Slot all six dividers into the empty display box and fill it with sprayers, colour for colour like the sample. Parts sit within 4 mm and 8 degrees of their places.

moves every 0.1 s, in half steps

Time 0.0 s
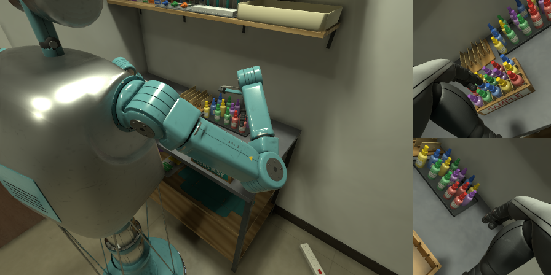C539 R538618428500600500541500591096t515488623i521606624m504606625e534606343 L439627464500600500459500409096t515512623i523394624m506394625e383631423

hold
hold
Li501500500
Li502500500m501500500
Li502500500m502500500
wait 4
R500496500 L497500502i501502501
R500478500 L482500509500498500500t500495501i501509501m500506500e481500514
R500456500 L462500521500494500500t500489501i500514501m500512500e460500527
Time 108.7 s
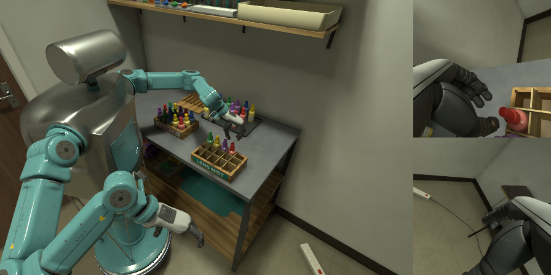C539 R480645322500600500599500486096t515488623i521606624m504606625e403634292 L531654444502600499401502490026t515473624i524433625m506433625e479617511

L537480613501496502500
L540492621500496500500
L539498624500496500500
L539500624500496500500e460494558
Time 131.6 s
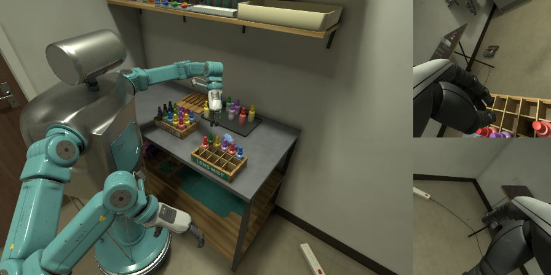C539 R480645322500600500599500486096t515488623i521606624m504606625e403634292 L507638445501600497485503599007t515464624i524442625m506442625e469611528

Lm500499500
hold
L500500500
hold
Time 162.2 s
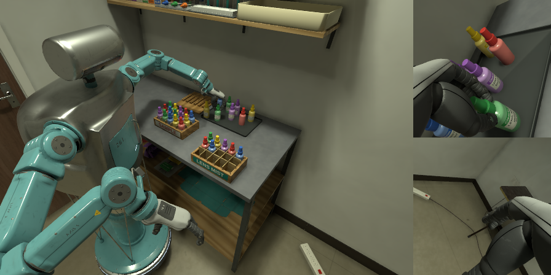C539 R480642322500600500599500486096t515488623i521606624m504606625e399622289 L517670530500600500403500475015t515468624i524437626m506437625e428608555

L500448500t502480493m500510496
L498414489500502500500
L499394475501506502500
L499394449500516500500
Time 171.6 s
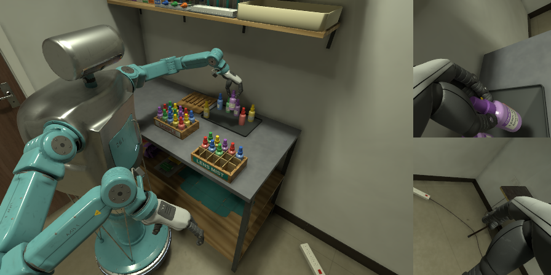C539 R480642322500600500599500486096t515488623i521606624m504606625e399622289 L536639510501600500400501507015t515468624i524438625m506438625e449612545

L479478374500560500500
L479490374500564500500
L480496376500568500500
L480500376498570501500
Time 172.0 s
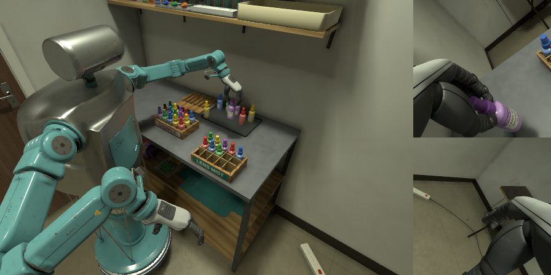C539 R480642322500600500599500486096t515488623i521606624m504606625e399622289 L531637483501600501415500553015t515468624i524438625m506438625e457614539

L480500376498568501500e551508450
L479500374498568501500e555506440
L480500373500566500500e556508430
L480502373500562500500e556508420
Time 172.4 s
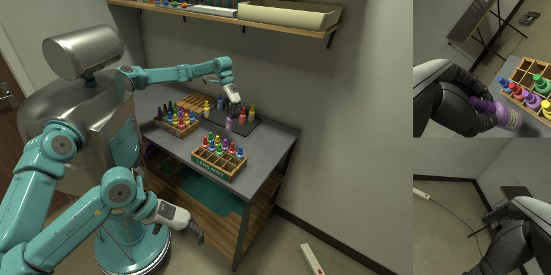C539 R480642322500600500599500486096t515488623i521606624m504606625e399622289 L527637457500600500450500587015t515468624i524438625m506438625e469616527

L480500376500556500500e552504416
L480502388498544501500e543502422
L485502403497532499500
L489502434499520498500
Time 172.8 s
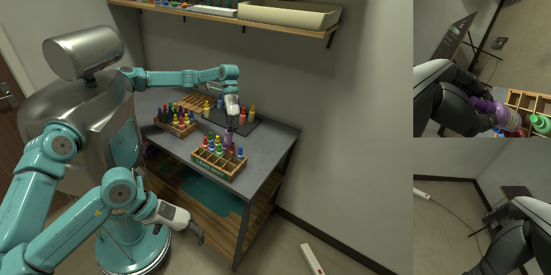C539 R480642322500600500599500486096t515488623i521606624m504606625e399623289 L524637434500600499478501597015t515468624i524438625m506438625e478617510

L493504462500510500500
L497502483500504500500
hold
hold
hold
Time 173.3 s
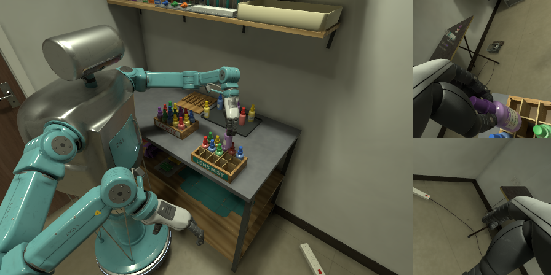C539 R480642322500600500599500486096t515488623i521606624m504606625e399622289 L523638431501600500481501598015t515468624i524438625m506438625e480617506

hold
L499522503496500498500
L498544504495500496500
L498560504495500496500
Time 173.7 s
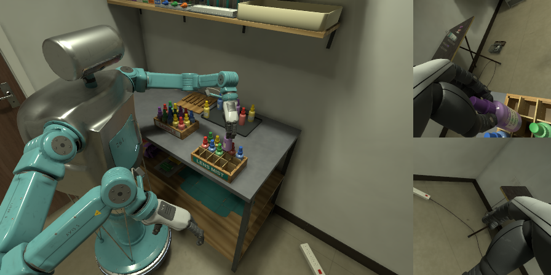C539 R480642323500600500599500486096t515488623i521606624m504606625e399622289 L523644431502600497481503598015t515468624i524438625m506438625e479620508

L499564503
L500560500499500498500
L500548500
L500544500
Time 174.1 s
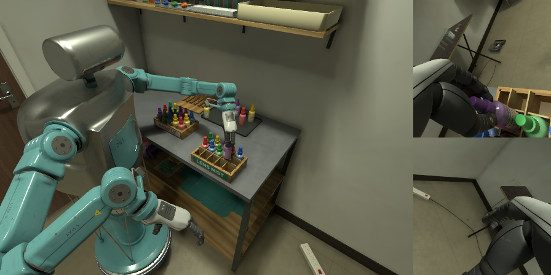C539 R480642322500600500599500486096t515488623i521606624m504606625e399622289 L523655431503600496481504598015t515468624i524438625m506438625e476627510

L500546500
L500554500
L500556500
L500546500
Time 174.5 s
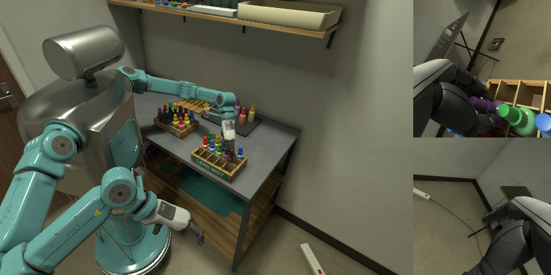C539 R480642322500600500599500486096t515488623i521606624m504606625e399622289 L523667431503600496481504598015t515468624i524438625m506438625e474632510

L500530500t503480493m500509496
L500514500
hold
hold
Lt502490497i499506498m500505498
